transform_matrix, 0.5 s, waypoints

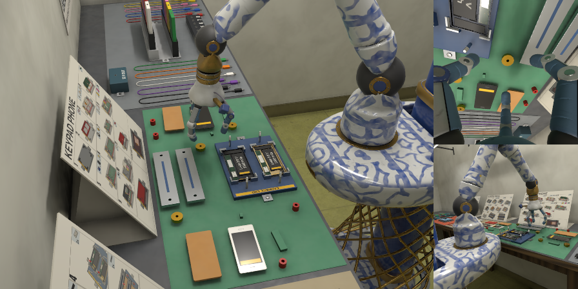R 478 -115 79, 9 -2 -100, 96 -26 9, 85, tips 0 -52 146, 43 25 146, -42 25 146. Base. Camera 662 822 768, -18 -77 -62, -97 23 -1
matrix: 0.259 0.962 0.087 0.478 0.966 -0.258 -0.022 -0.115 0.001 0.090 -0.996 0.079; gripper: 0.085; thumb: 0.000 -0.052 0.146; index: 0.043 0.025 0.146; middle: -0.042 0.025 0.146
base: 0.000 0.000 0.000

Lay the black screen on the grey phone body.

matrix: 0.051 0.999 0.004 0.472 0.999 -0.051 0.006 -0.250 0.006 0.003 -1.000 0.067; gripper: 0.086; thumb: 0.000 -0.051 0.146; index: 0.044 0.025 0.147; middle: -0.044 0.026 0.146
